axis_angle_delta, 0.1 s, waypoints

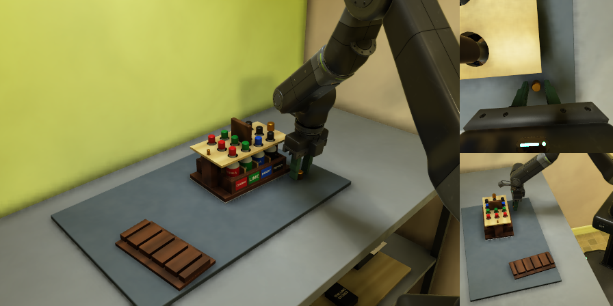R 308 -548 32, 10 -10 -99, -72 -70 0, 32. Base. Camera 396 431 621, 8 -87 -48, -100 -8 -2

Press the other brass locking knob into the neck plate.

position: 0.0 0.0 -0.1; rotation: 0.23 0.13 -0.96 0.9; gripper: 0.0
base: 0.0 0.0 0.0
